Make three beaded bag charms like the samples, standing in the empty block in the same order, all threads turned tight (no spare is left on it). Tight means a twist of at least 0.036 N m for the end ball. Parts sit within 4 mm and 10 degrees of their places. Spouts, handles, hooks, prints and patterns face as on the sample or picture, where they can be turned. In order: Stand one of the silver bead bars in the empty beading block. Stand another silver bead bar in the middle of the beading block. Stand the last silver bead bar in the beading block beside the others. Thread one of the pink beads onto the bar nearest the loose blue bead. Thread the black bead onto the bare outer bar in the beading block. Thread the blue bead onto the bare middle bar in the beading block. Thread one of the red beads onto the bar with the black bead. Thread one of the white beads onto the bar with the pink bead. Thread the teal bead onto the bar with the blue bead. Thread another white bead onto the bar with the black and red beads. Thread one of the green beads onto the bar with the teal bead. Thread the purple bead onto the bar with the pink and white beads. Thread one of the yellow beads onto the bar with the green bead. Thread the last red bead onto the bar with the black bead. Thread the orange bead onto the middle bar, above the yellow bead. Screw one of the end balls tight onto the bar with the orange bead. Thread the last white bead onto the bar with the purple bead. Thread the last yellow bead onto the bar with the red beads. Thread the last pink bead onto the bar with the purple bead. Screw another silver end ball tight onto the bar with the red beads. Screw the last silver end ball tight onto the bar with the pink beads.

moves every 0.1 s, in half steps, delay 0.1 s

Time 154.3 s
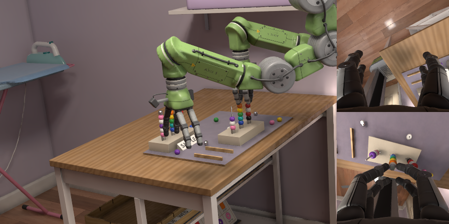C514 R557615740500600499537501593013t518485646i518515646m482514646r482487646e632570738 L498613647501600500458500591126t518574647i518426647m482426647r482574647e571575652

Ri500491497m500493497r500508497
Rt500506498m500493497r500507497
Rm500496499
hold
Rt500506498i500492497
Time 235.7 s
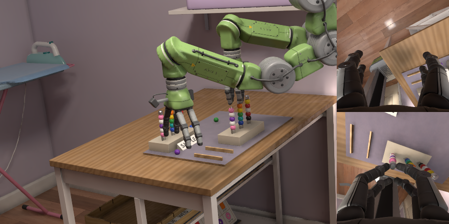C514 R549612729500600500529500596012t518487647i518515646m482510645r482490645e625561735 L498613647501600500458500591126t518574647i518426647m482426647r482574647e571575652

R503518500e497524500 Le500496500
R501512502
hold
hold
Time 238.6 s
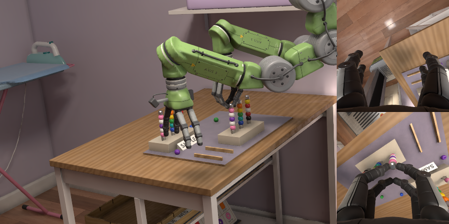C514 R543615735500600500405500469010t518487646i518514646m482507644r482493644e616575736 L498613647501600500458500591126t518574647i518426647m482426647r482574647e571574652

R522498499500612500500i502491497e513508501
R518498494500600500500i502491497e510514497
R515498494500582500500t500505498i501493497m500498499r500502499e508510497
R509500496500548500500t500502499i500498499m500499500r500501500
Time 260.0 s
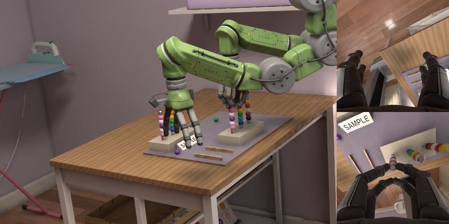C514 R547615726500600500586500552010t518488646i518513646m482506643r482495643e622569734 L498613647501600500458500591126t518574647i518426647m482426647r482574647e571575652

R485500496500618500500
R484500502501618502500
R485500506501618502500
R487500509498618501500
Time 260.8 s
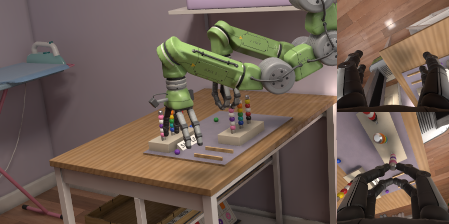C514 R540615728500600501539501408009t518488646i518513646m482506643r482495643e614576733 L498613647501600500458500591126t518574647i518426647m482426647r482574647e571575652

R501500519500618500500e497500507
R506500518501618502500e500500507
R510500517501618502500e505502507
R514500517500618500500e509500509
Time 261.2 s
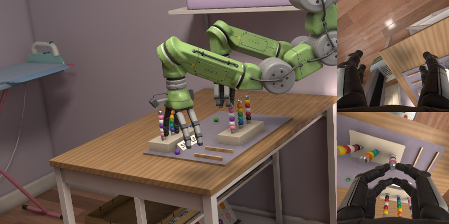C514 R540616732500600501456501410009t518488646i518513646m482506643r482495643e613576735 L498613647501600500458500591126t518574647i518426647m482426647r482574647e571575652

R515500514498616501500e512496506 Le498502501
R514500510498600501500e511500505
R515500507500582500500e511500502 Le497504500
R514500502500572500500
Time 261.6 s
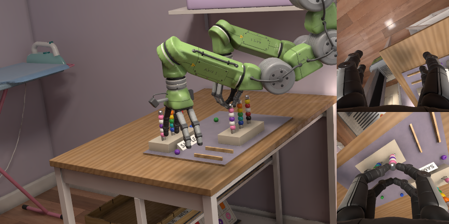C514 R543616734500600500406500467009t518488646i518513646m482506643r482495643e616575736 L498613647501600500458500591126t518574647i518426647m482426647r482574647e571576652

R514500502500570500500
R513500501500570500500
R513500501500570500500
R513500498500568500500
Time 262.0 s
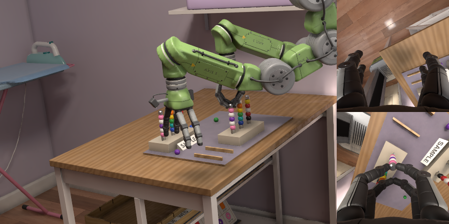C514 R545616735501600500402501518009t518488646i518513646m482506643r482495643e617577736 L498613647501600500458500591126t518574647i518426647m482426647r482574647e571576652

R512500496500560500500
R508500497500536500500
R503500500500514500500
hold
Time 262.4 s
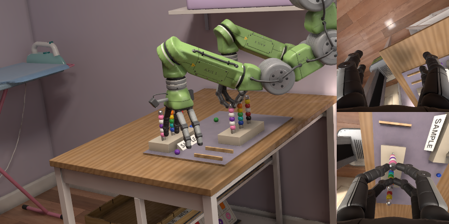C514 R546616734500600500414501550009t518488646i518513646m482506643r482495643e619580736 L498613647501600500458500591126t518574647i518426647m482426647r482574647e571576652

hold
R503500500
hold
Rt501511495i499483493m500490495r500510495
Rt500504498i500494498m500496498r500504498
Rt500499500i500501500m500501500r500499500
Rt500499500m500501500r500499500
Rt500499500i500502500m500502500r500498500
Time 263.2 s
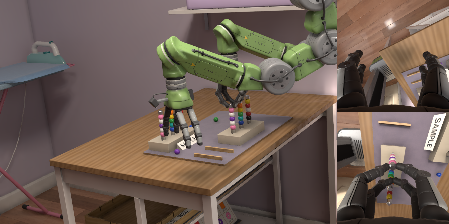C514 R546616734500600499414501551011t518486646i518514646m482507643r482494643e618580736 L498613647501600500458500591126t518574647i518426647m482426647r482574647e571576652

Rt500498500i500502500m500502500r500498500
Rt500496500i500504500m500503500r500497500
Rt500497500i500503500
Rm500506501r500493501
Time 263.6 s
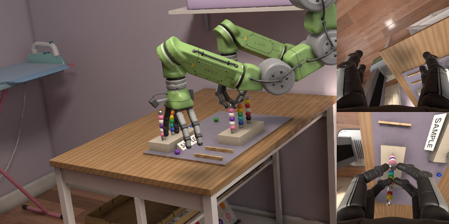C514 R546616734501600500414501551017t518484646i518517646m482509643r482492643e618580736 L498613647501600500458500591126t518574647i518426647m482426647r482574647e571576652

Rt501499500m500507502r500492502
Rm500507503r500492503
Rt501499500m500505502
Rm500503501r500497501
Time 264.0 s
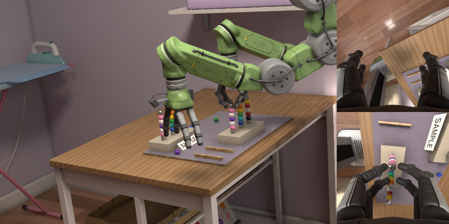C514 R546616734501600500414501551021t518482646i518519646m482516645r482484645e618580736 L498613647501600500458500591126t518574647i518426647m482426647r482574647e571576652

hold
hold
R503478505
R505458514
R510450537
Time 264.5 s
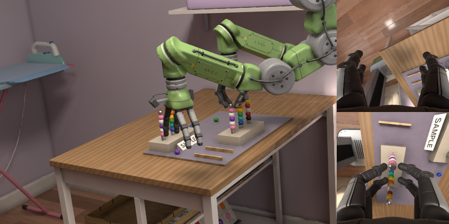C514 R546614734501600499414501551021t519481646i518519646m482519646r482481646e618579736 L498613647501600500458500591126t518574647i518426647m482426647r482574647e571576652

R514450561
R519454575
R519460578
R516468567
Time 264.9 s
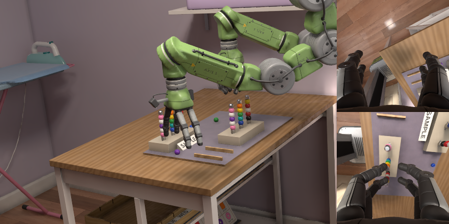C514 R549604745500600499414501551021t519481646i518519646m482519646r482481646e620569739 L498613647501600500458500591126t518574647i518426647m482426647r482574647e571576652

R512476551
R507488527
R504494509
Re504482499 Le498502501
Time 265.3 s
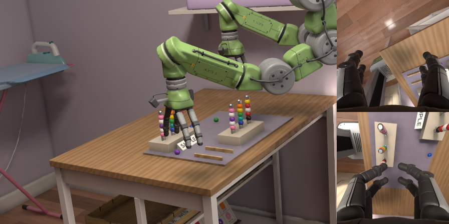C514 R551599756500600499414501551021t519481646i518519646m482519646r482481646e621564743 L498613647501600500458500591126t518574647i518426647m482426647r482574647e571576652

hold
hold
hold
hold
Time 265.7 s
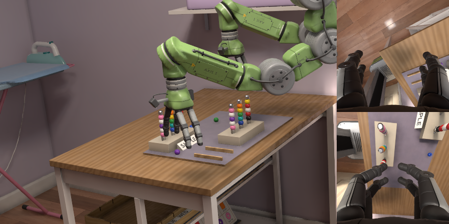C514 R551599756501600499414501551021t519481646i518519646m482519646r482481646e622562743 L498613647501600500458500591126t518574647i518426647m482426647r482574647e571576652

hold
hold
hold
hold
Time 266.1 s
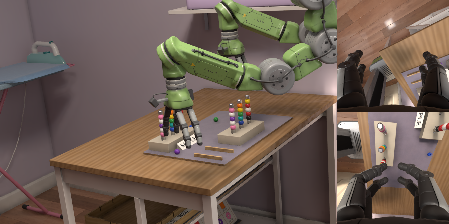C514 R551599756501600500414501551021t519481646i518519646m482519646r482481646e622562743 L498613647501600500458500591126t518574647i518426647m482426647r482574647e570576652

hold
hold
hold
hold
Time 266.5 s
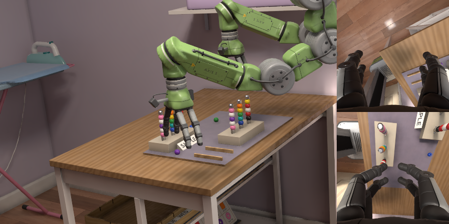C514 R551599756501600500414501551021t519481646i518519646m482519646r482481646e622562742 L498613647501600500458500591126t518574647i518426647m482426647r482574647e570576652

done
